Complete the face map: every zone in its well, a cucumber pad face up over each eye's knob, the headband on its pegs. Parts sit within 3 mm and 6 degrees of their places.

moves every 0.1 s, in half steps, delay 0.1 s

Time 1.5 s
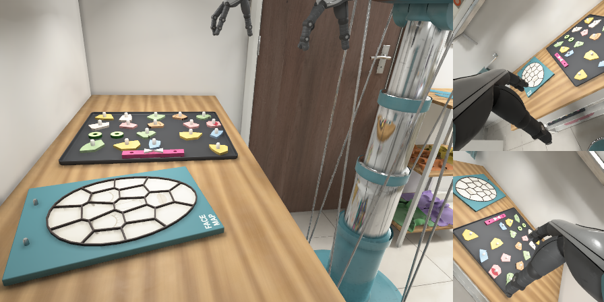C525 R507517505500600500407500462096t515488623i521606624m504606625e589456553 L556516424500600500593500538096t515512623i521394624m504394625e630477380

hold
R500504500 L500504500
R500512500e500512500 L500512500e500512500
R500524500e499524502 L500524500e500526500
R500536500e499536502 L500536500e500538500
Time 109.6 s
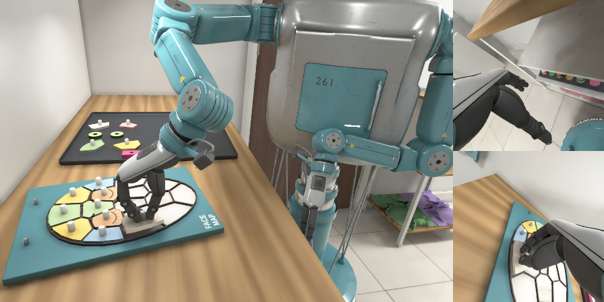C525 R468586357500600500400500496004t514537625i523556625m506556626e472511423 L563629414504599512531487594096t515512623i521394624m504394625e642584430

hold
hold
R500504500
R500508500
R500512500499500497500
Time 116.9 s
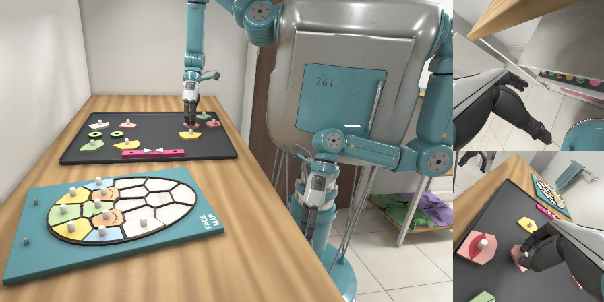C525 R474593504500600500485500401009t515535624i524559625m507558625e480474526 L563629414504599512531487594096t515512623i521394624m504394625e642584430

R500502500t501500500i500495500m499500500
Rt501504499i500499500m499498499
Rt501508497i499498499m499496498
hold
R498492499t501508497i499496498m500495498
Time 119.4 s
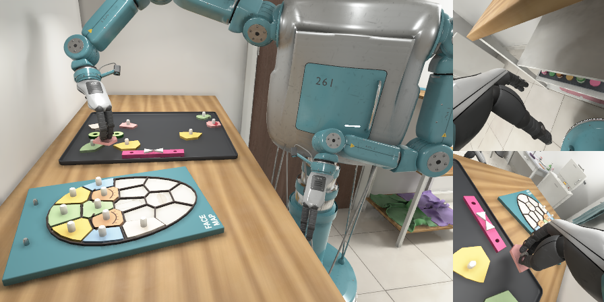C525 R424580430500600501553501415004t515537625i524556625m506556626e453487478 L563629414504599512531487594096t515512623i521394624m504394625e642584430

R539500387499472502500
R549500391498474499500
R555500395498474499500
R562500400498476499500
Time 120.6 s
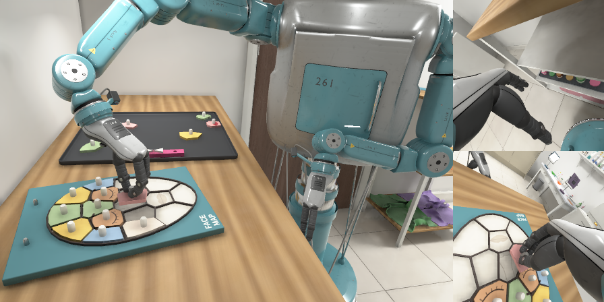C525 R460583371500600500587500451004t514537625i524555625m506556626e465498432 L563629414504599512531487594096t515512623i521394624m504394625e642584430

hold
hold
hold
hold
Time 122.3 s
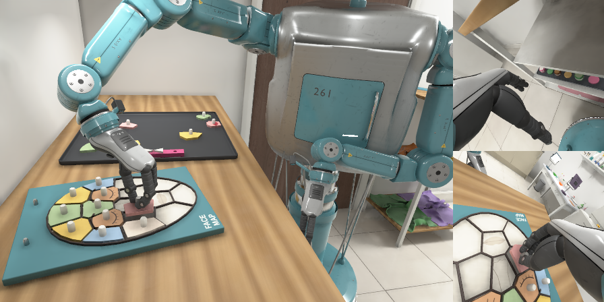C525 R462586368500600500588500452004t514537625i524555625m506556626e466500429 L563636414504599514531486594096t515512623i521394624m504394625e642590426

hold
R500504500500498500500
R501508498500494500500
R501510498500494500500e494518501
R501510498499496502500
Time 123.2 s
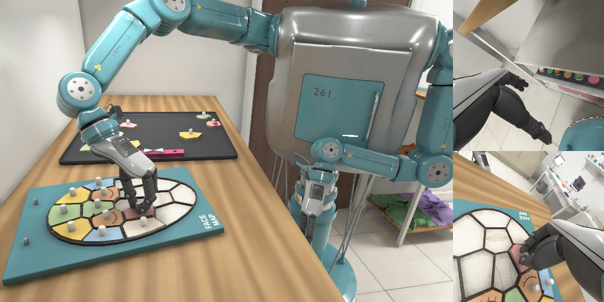C525 R462589368499600500590501456004t514537625i524555625m506556626e466504428 L563636414504599514531486594096t515512623i521394624m504394625e642590426

R500502500
hold
hold
R500500500t500505498i499498499m500497498
Rt500502500i500499500m500499500e493506507
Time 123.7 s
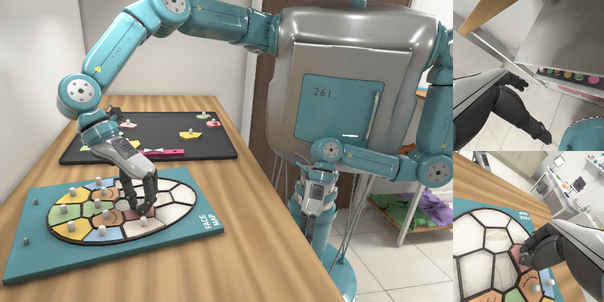C525 R463590368500600500590500456004t514537625i524555625m506556626e466504428 L563636414504599514531486594096t515512623i521394624m504394625e642590426

R500498500t500499500i500501500m500501500
Rt500499500i500501500m500502500
Rt500498500i500502500m500502500
R500494500t500498500i500503500m500503500
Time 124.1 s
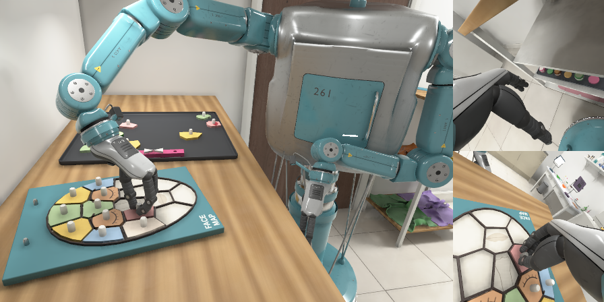C525 R462590368500600500590500456006t515535625i524557625m506557626e465505429 L563636414504599514531486594096t515512623i521394624m504394625e642590426

R500474500t500494500i500507500m500507500
R498456506t500496500i500505500
R493456541500504500500m500503499
R485468578500508500500
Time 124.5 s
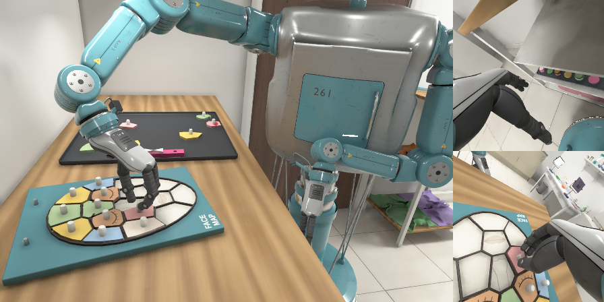C525 R462585368499600500590500456017t514531625i524562625m507563626e465501431 L563636414504599514531486594096t515512623i521394624m504394625e642590426

R483482603500510500500
R486492610501510498500
R491498611501510498500
R492500612500512500500
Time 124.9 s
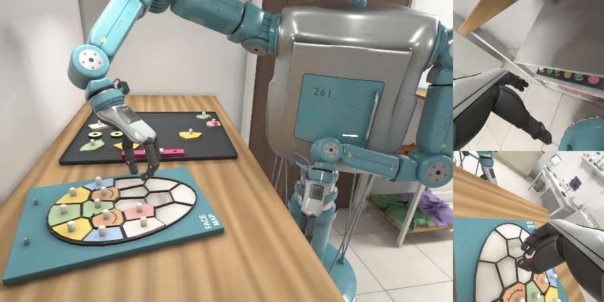C525 R459580387499600500587500450017t514531625i524563625m506563625e458490449 L563636414504599514531486594096t515512623i521394624m504394625e642590426

R494500613500512500500
R497500612501510498500
R498500610503510499500
R500500612503510499500
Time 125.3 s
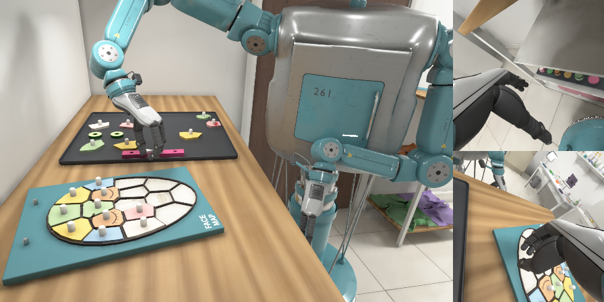C525 R458580411500600499582500443018t514531625i524563625m506563625e455486472 L563636414504599514531486594096t515512623i521394624m504394625e642590426

R501500613502510501500
R503500614502510501500
R505498615503512499500
R507498614503512499500
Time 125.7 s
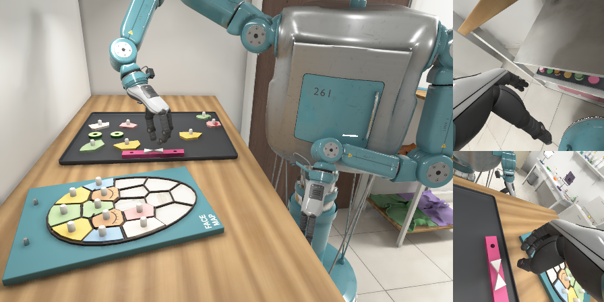C525 R459580434499600499578500437018t514531625i524563625m506563625e459480490 L563636414504599514531486594096t515512623i521394624m504394625e642590426

R510500614502512501500
R513500613502510501500
R516500612501510498500
R518500612501512498500
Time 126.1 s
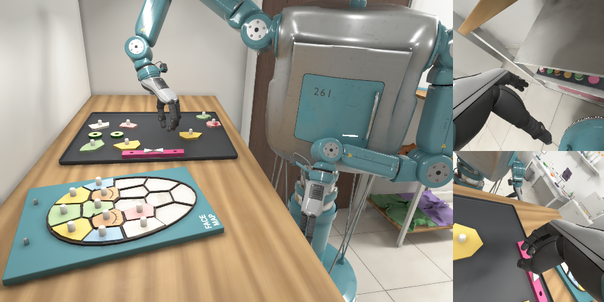C525 R462580457499600499572500431018t514531625i524563625m506563625e468474502 L563636414504599514531486594096t515512623i521394624m504394625e642590426

R521500611503512499500
R524500611503510499500
R528500608503510499500
R529500609503510499500
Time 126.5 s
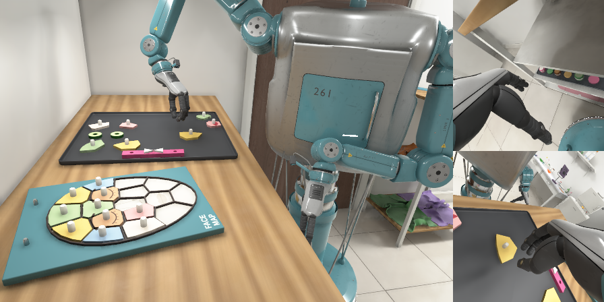C525 R466580480500600499566500425018t514531625i524563625m506563625e477470511 L563636414504599514531486594096t515512623i521394624m504394625e642590426

R532500609501512498500
R533502607500512500500
R536502607500510500500e517496514
R537502605503510499500e496498495
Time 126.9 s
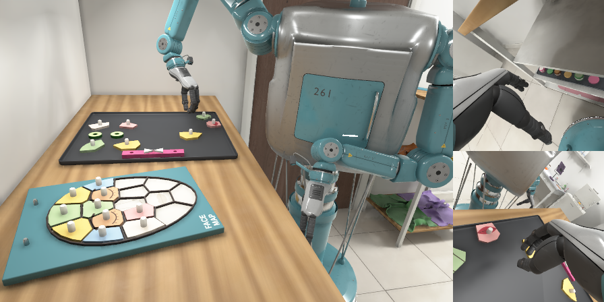C525 R473580503500600499560499420018t514531625i524563625m506563625e485469519 L563636414504599514531486594096t515512623i521394624m504394625e642590426

R537504598503510499500e483506489
R535508587503508499500e475516494
R527514565501506498500e475522498
R516516541e484522506
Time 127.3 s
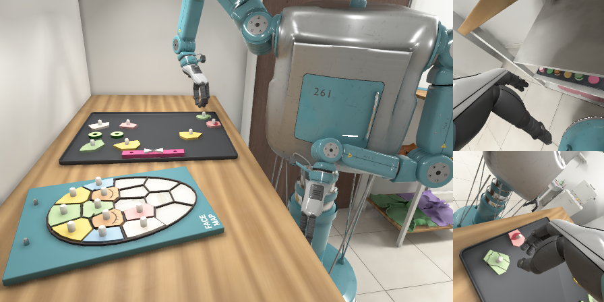C525 R481581523500600499554500416018t514531625i524563625m506563625e483470519 L563636414504599514531486594096t515512623i521394624m504394625e642590426

R507512519e494514506
R503504507502500501500e497504501
Re498498499
hold
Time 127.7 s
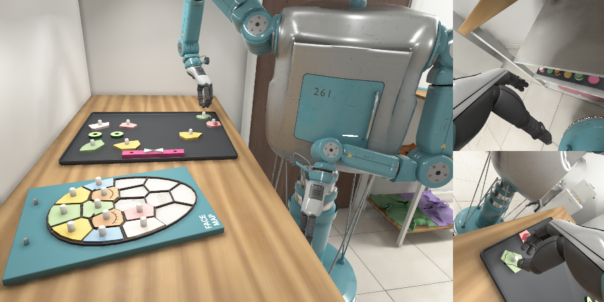C525 R483583529500600499553500415018t514531625i524563625m506563625e481473520 L563636414504599514531486594096t515512623i521394624m504394625e642590426

hold
R501516498
R503530499
R503538499
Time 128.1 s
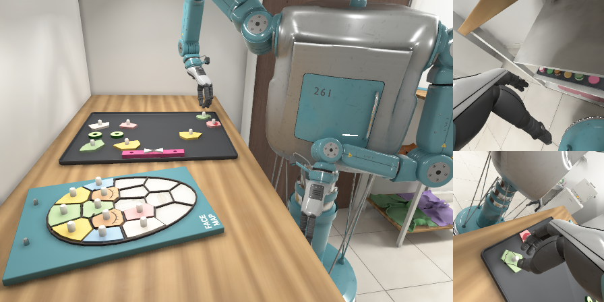C525 R483584529500600500553500415018t514531625i524563625m506563625e481474520 L563636414504599514531486594096t515512623i521394624m504394625e642590426

R500536500t501505499i500497500m500498500
R501528498t501508499i500495500m500496500
R500518500m500496500
R500510500i499495500m500495500
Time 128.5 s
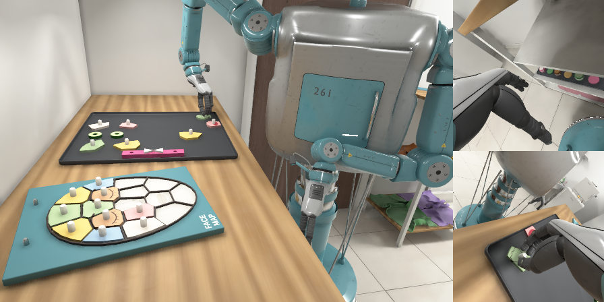C525 R484592529500600500553500415012t515534624i524561625m506561625e479479523 L563636414504599514531486594096t515512623i521394624m504394625e642590426

Rt500503500i499495500m500495500
Rt500499500i500498500m499500500
Rt500504499i500499499m500500499
Rt501507498i499498499m500499499
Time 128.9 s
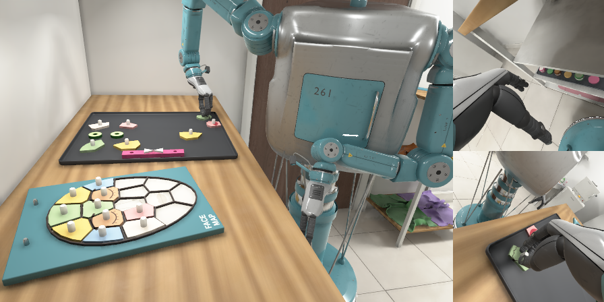C525 R484593529500600500553500415006t515536624i524557626m506558625e478480523 L563636414504599514531486594096t515512623i521394624m504394625e642590426

Ri499498499m500498499
Ri499497499m500497499
R498492499
R498474499
R487456487
